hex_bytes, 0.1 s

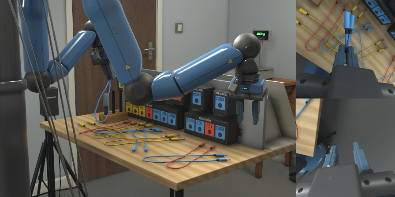R 298 288 1193, 12 97 23, 89 0 -45, 34. L -161 240 1773, 28 91 31, 92 -18 -34, 7. Base. Camera 500, 0 19 98, 100 0 0

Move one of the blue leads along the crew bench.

800800800800800800A3D78E90C8247B77DB7F0F10800800800
